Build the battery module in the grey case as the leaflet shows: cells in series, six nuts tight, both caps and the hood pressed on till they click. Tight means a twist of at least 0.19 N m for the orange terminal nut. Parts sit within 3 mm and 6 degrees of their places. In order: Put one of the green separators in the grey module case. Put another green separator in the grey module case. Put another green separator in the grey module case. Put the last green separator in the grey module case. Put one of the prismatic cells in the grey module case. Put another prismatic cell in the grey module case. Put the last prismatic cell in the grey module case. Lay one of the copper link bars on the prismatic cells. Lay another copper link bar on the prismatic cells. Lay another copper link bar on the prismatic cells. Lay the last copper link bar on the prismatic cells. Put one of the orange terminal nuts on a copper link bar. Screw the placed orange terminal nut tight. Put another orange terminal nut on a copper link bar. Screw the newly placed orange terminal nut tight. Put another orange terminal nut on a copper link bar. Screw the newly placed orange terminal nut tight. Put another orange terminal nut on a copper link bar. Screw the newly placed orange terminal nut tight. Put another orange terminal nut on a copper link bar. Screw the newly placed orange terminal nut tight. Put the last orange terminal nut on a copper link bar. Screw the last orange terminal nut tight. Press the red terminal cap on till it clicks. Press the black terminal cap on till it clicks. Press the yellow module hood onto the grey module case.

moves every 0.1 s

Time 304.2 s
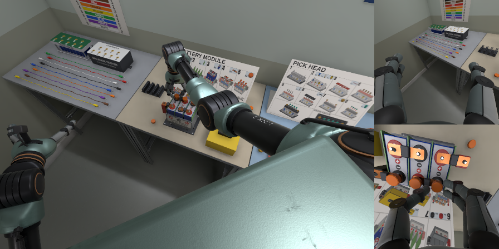C559 R487657387500600500400500506026t500478646i512521647m488520647e522594315 L389612313460537584591525532126t500575645i512426647m488426647e425624193

R501499500500442501500
R501499500500441500500
R500499499500440500500
R500499499500440500500
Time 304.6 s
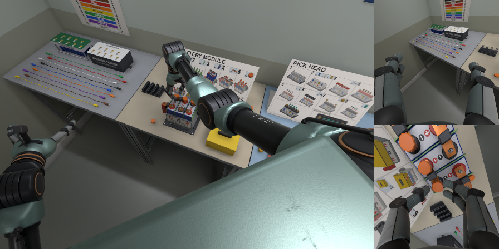C559 R487657388500600500429500430026t500478646i512521647m488520647e522593316 L389612313460537584591525532126t500575645i512426647m488426647e425624193

R500501498500440500500t500504500i500496500m500497500
R500501498500440500500t500506500i500495500m500495500
R501501499500442501500i500495500m500495500
R501500499500461501500t500506500i500494500m500495500
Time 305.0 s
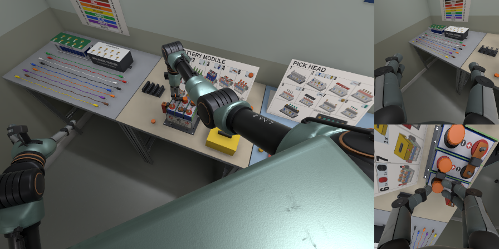C559 R487658387500600499507499400018t500482646i512518647m488517647e522592316 L389612313460537584591525532126t500575645i512426647m488426647e425624193

R501499499501483500500t500502500i500499500m500499500
Rt500505498i500496498m500497499
R501500499500500500500t500508496i500493497m500494498
Rm500495498
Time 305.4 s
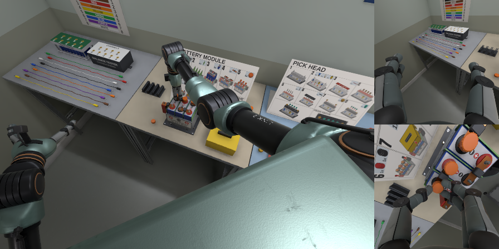C559 R487658388500600500522500402016t500484646i512517647m488516647e522593316 L389612313460537584591525532126t500575645i512426647m488426647e425624193

Rt500507497i500494498m500495498
R502499499500501500500
R502499499500519500500t500506498
R502499499500542500500
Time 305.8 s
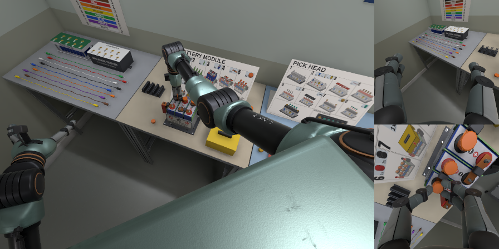C559 R487658388500600500511500401015t500484645i512517647m488516647e522592316 L389612313460537584591525532126t500575645i512426647m488426647e425624193

R502499498500555500500
R502499498500558500500
R502499498500559500500t500508497i500493498m500494498
R501499498500560500500t500509496i500492497m500493497
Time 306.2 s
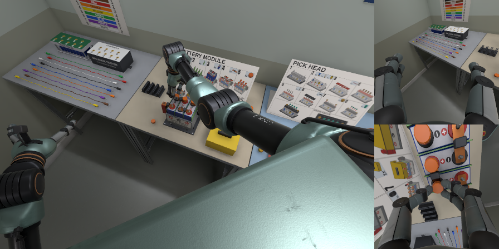C559 R487658387500600500436500423015t500484645i512517647m488516646e522593316 L389612313460537584591525532126t500575645i512426647m488426647e425624193

R501499498500560500500
R501499498500559500500
R500499498500560500500t500508497i500493498m500494498
R500498498500560500500t500509496
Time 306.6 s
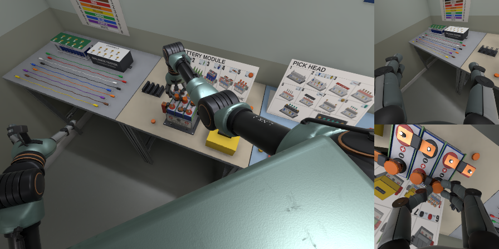C559 R488658387500600500400500499015t500484645i512516646m488515646e522594315 L389612313460537584591525532126t500575645i512426647m488426647e425624193

R500498498500559500500
R500499499500560500500
R500499499500559500500
R500498499501560500500
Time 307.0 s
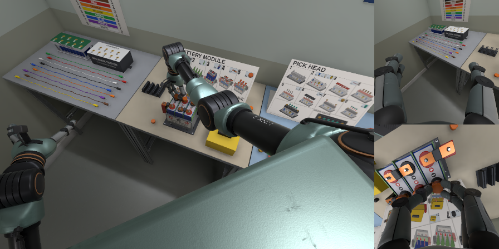C559 R487658387500600500434500575015t500484645i512516646m488515646e522594315 L389612313460537584591525532126t500575645i512426647m488426647e425624193

R500498499501559500500
R499499499500560500500
R500499500500560500500
R500498500500559500500
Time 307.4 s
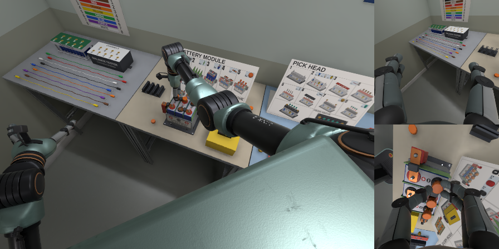C559 R487658387500600500513500599015t500484645i512516646m488515646e522594315 L389612313460537584591525532126t500575645i512426647m488426647e425624193

R500498500500559500500
R500499500500559500500
R500499500501559500500
R500499501501559500500
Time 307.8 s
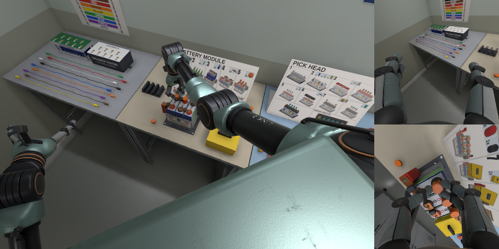C559 R487658387500600500583500556015t500484645i512516646m488515646e522593316 L389612313460537584591525532126t500575645i512426647m488426647e425624193

R501499501500560500500
R501498501500559500500
R501499501500559500500
R502499500500560500500
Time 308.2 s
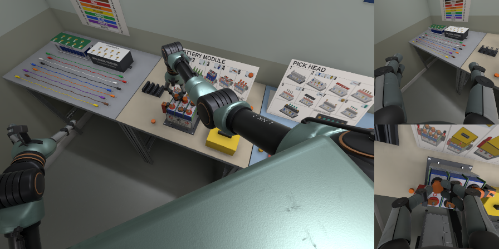C559 R487658387500600499597500475015t500484645i512516647m488515646e522593316 L389612313460537584591525532126t500575645i512426647m488426647e425624193

R502498500500560500500
R502498500500534499500t500505499i500496499m500497499
R501498499500488500500t500501500i500499500m500500501
R501497499501454500500t500498500i500501500m500502500
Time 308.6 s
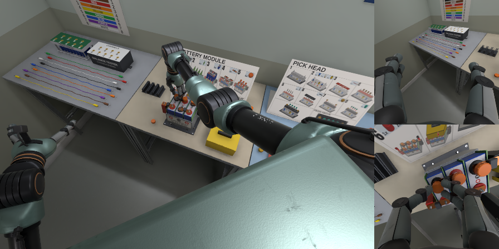C559 R487658387500600499578500438016t500484645i512517647m488516646e522592316 L389612313460537584591525532126t500575645i512426647m488426647e425624193

R501496498501442500500t500497500i500502500m500503500
R501496498500441500500t500497499i500503499m500503499
R502499498499442500500t500498500
R502499498500440500500t500498500
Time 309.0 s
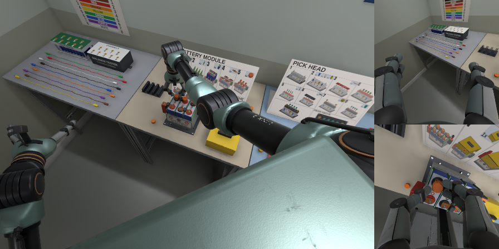C559 R487657387500600500599500516022t500481645i512519646m488519646e522593316 L389612313460537584591525532126t500575645i512426647m488426647e425624193

R502499498500439500500m500501500
R501499497500440500500t500498500
R501498498500442500500t500498501m500501501
R501499498500442500500
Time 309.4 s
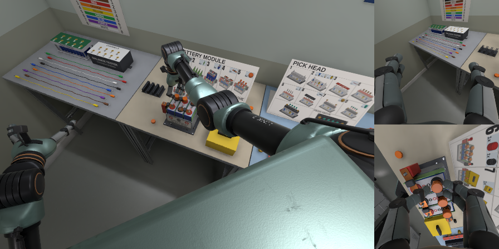C559 R487657387501600500552500585024t500479645i512520646m488520646e522594315 L389612313460537584591525532126t500575645i512426647m488426647e425624193

R502499499500440501500
R502499499500440501500
R502499499500441500500
R502499499500441500500
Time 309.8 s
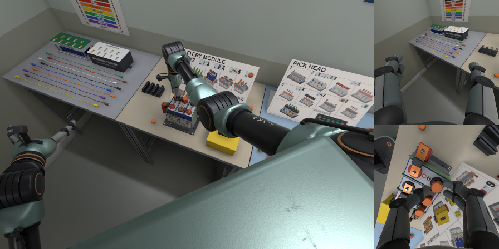C559 R487657387500600500470500595026t500478646i512520646m488521647e522594315 L389612313460537584591525532126t500575645i512426647m488426647e425624193

R501499499500440500500
R502499499500441500500
R501499499500441500500
R502498500500440500500
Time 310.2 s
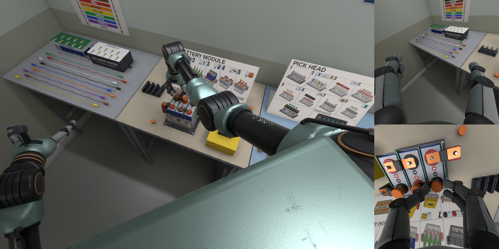C559 R487657387500600500409500540026t500478646i512520646m488521647e522594315 L389612313460537584591525532126t500575645i512426647m488426647e425624193

R501498500500440500500
R501499499500441500500
R500499499500441500500
R501499499500440500500
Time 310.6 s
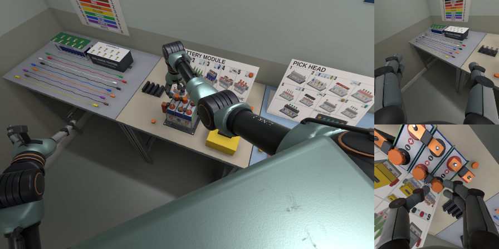C559 R487657387500600500410500457026t500478646i512520646m488521647e522594315 L389612313460537584591525532126t500575645i512426647m488426647e425624193

R501499500500441500500
R501501499500440500500
R500501499500441501500t500506500i500496501m500494500
R500502498500440500500
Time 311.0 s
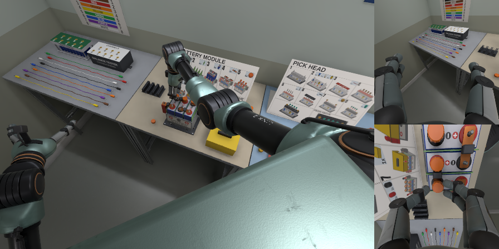C559 R487658387500600500474500403024t500479646i512520646m488520647e522593316 L389612313460537584591525532126t500575645i512426647m488426647e425624193

R500500499500448500500t500506500i500495500m500494500
R500499499500468500500t500506500i500494500m500499500
Rt500503499i500497499m500498499
R502499499t500506497i500493497m500495498
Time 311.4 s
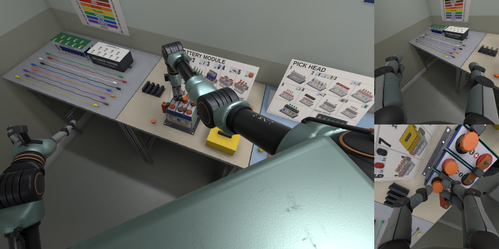C559 R487658388500600500522500402017t500484647i512518648m488516647e522592316 L389612313460537584591525532126t500575645i512426647m488426647e425624193

Rt500509495i500491496m500492497
Rt500510495i500490496m500492497
R502499499500507500500t500510496i500491497
R502499499500528500500
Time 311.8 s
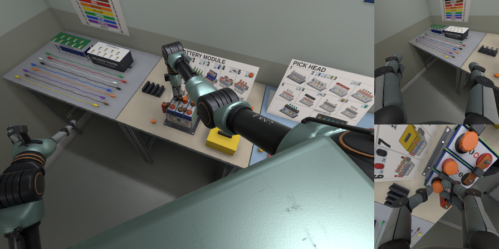C559 R487658388500600500518500402015t500484645i512517647m488515646e522592316 L389612313460537584591525532126t500575645i512426647m488426647e425624193

R502499499500548500500
R502499499500558500500
R502499498500560500500
R502499498500560500500
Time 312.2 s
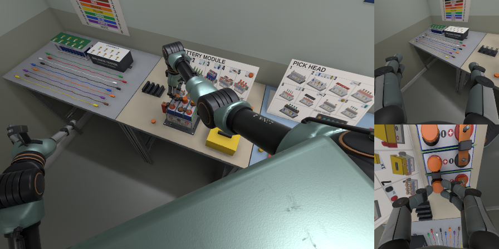C559 R487658388500600500446500416015t500484645i512517647m488515646e522593316 L389612313460537584591525532126t500575645i512426647m488426647e425624193

R502499498500559500500
R501499498500559500500
R501499497500559500500
R500498497500560500500
